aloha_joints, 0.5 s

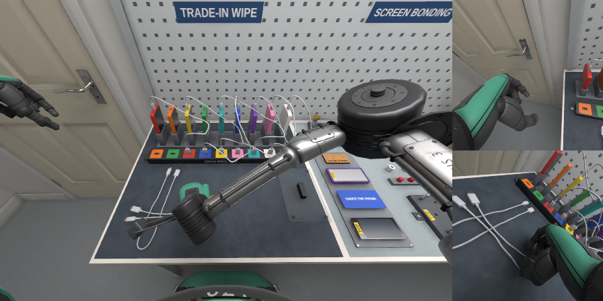R joints 92 7 -116 120 37 -79 111, 315 100 10, -1 2 -100, 96 27 0, 8, tips 17 30 106, 18 63 108, 6 43 74, -10 40 66, -21 39 60. L joints 129 101 -107 125 70 -77 65, 433 408 254, 16 -23 -96, -82 -57 0, 26, tips 15 -18 124, 15 -75 126, 6 -43 74, -10 -40 66, -21 -39 60. Torso joints 287. Base. Head 0 43. Camera 118 0 490, 67 0 -74, 0 -100 0
[2.258, 1.769, -1.861, 2.188, 1.216, -1.337, 1.135, 0.27, 0.015, -0.018, 0.124, 0.015, -0.075, 0.126, 0.006, -0.043, 0.074, -0.010, -0.040, 0.066, -0.021, -0.039, 0.060, 1.603, 0.128, -2.019, 2.086, 0.638, -1.370, 1.942, 0.09, 0.017, 0.030, 0.106, 0.018, 0.063, 0.108, 0.006, 0.043, 0.074, -0.010, 0.040, 0.066, -0.021, 0.039, 0.060, 0.287, 0.000, 0.000, 0.000, -0.001, 0.756]

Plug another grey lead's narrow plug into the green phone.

[2.258, 1.768, -1.862, 2.185, 1.216, -1.336, 1.135, 0.27, 0.015, -0.018, 0.124, 0.014, -0.076, 0.126, 0.006, -0.043, 0.074, -0.010, -0.040, 0.066, -0.022, -0.039, 0.060, 1.506, 0.148, -2.005, 2.053, 0.563, -1.389, 1.898, 0.09, 0.018, 0.030, 0.107, 0.018, 0.063, 0.108, 0.006, 0.043, 0.074, -0.010, 0.040, 0.066, -0.021, 0.039, 0.060, 0.286, 0.000, 0.000, 0.000, 0.000, 0.755]
